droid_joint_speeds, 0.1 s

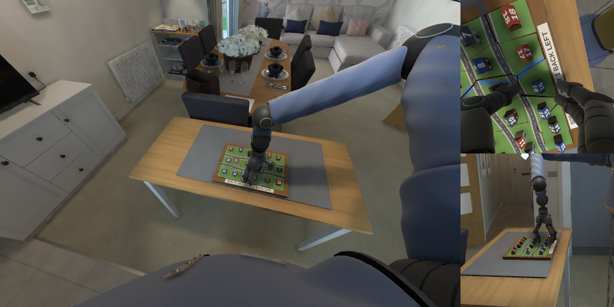R joints 100 32 -124 125 -63 -7 37, 563 -139 64, -3 -1 -100, -78 63 2, 70, tips 0 -47 177, 15 46 179, -15 45 178. Torso joints 775. Base. Camera 134 -7 765, 63 -1 -77, -2 -100 0

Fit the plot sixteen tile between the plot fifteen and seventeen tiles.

[0.34, 0.11, 0.12, 0.12, -0.13, 0.35, -0.24, 0.48, 0.000, 0.000, 0.000, 0.000, 0.000, 0.000, 0.000, 0.000, 0.000, -0.018, 0.000, 0.000, 0.00]
